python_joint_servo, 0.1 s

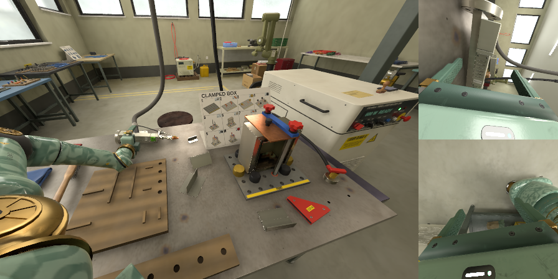R joints 41 134 -53 134 -86 63 -75, 267 -480 150, -2 0 -100, -91 42 2, 110. L joints 67 88 -100 90 -13 -66 61, 483 711 67, 72 68 -14, 22 -2 98, 109. Torso joints 210. Base. Head 33 37. Camera 197 47 507, 67 44 -60, 55 -84 0
right.servo_j([0.714, 2.344, -0.926, 2.338, -1.500, 1.095, -1.316])
right.gripper.move(0.110)
left.servo_j([1.174, 1.533, -1.749, 1.578, -0.224, -1.144, 1.068])
left.gripper.move(0.109)
torso.move(0.210)
base.move(0.000, 0.000, 0.000)
head.move(0.580, 0.646)

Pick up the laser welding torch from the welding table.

right.servo_j([0.713, 2.344, -0.923, 2.339, -1.500, 1.096, -1.314])
left.servo_j([1.173, 1.528, -1.750, 1.567, -0.228, -1.138, 1.071])
left.gripper.move(0.110)
